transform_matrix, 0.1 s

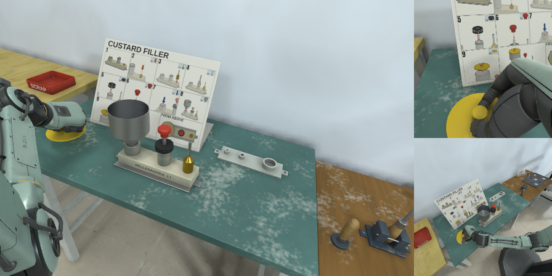R 512 414 71, 24 51 -83, 90 -43 0, 8, tips 19 37 148, 21 74 149, 8 53 80, -13 49 72. Camera 56 -210 545, 78 23 -58, 36 -93 11
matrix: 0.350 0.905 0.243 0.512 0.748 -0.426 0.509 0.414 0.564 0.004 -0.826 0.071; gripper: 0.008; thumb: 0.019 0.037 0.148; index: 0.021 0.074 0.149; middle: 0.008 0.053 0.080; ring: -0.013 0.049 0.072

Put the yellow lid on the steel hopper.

matrix: 0.395 0.877 0.274 0.514 0.725 -0.481 0.493 0.398 0.564 0.004 -0.826 0.115; gripper: 0.000; thumb: 0.020 0.044 0.147; index: 0.022 0.068 0.148; middle: 0.008 0.054 0.077; ring: -0.013 0.050 0.069
